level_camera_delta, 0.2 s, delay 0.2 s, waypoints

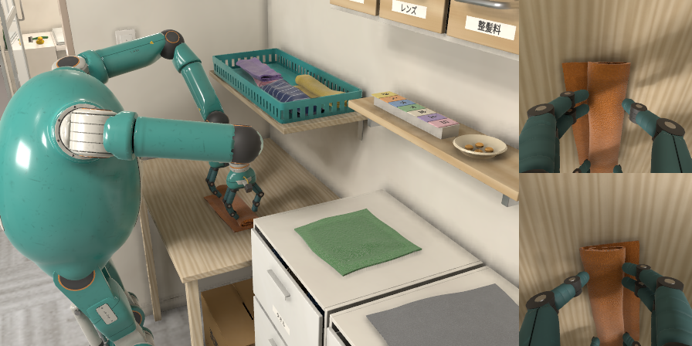R -66 823 1446, 6 100 6, -92 7 -38, 46, tips 0 -32 146, 12 31 147, -12 31 147. L -129 824 1588, 7 100 0, 91 -7 40, 47, tips 0 33 146, 12 -31 147, -12 -31 147. Base. Camera 868, -1 43 90, 100 3 0

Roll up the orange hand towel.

R513506506492500518492t500503500i500496500m500498500 L513506504492501518493t500497499i500504500m500502499 B501500500
